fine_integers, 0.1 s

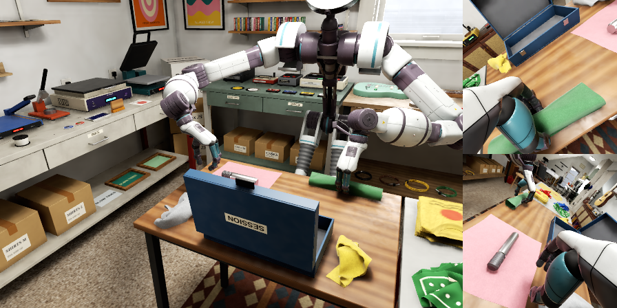R 732 -299 918, 0 0 -100, 11 99 0, 44, tips 21 26 153, 30 90 155, 6 90 154. L 521 192 835, -21 1 -98, -98 5 21, 42, tips 22 -24 154, 30 -86 155, 6 -87 155. Base. Camera 1655 294 1456, -80 -42 -42, -45 89 -2
73242,-29888,91768,1672,31340,-15,4401,2135,2584,15291,3016,9011,15472,582,9039,15429,52120,19227,83458,20517,-21682,-2379,4187,2158,-2416,15390,3020,-8596,15499,567,-8689,15482,0,0,0

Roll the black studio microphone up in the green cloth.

73249,-29882,91777,1672,31339,-17,4425,2147,2559,15293,3014,9017,15469,584,9045,15425,52118,19225,83572,20511,-21678,-2384,2692,2240,-4516,14990,2924,-7204,15199,578,-7939,15292,-5,20,1
